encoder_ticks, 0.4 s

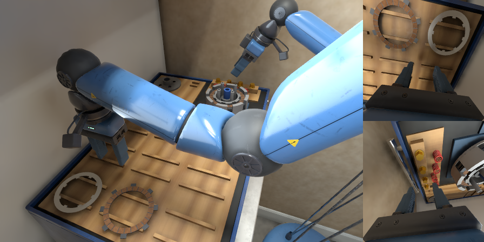R joints 2 -1 118 9 -87 -15, 518 -200 87, 48 13 -87, -25 97 0, 46. L joints 12 28 80 0 -108 -87, 585 318 72, 0 0 -100, 97 25 -1, 52. Torso joints 832. Base. Camera 208 501 476, 49 -59 -64, -80 -60 -6
2074,2033,3386,2145,1054,1878,46,2180,2366,2957,2050,818,1055,52,832,0,0,2048

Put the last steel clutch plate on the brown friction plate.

2075,2033,3387,2146,1054,1877,46,2266,2448,2776,2047,920,969,52,832,0,0,2048
